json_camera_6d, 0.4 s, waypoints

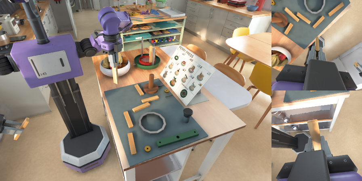R -554 182 732, 64 34 69, 44 57 -69, 26. L -108 -132 767, 1 77 64, -59 52 -62, 11. Base. Camera 1674, -1 -77 -64
{"right": {"position": [-0.554, 0.182, 0.732], "rotation": [0.628, -0.748, -0.216, 0.439, 0.570, -0.694], "gripper": 0.026}, "left": {"position": [-0.108, -0.132, 0.767], "rotation": [0.809, 0.368, -0.459, -0.588, 0.520, -0.619], "gripper": 0.011}, "base": [0.000, 0.000, 0.000]}

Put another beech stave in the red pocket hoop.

{"right": {"position": [-0.552, 0.181, 0.733], "rotation": [0.629, -0.747, -0.215, 0.439, 0.569, -0.695], "gripper": 0.001}, "left": {"position": [-0.106, -0.134, 0.768], "rotation": [0.808, 0.367, -0.460, -0.588, 0.518, -0.621], "gripper": 0.000}, "base": [-0.001, 0.000, 0.205]}
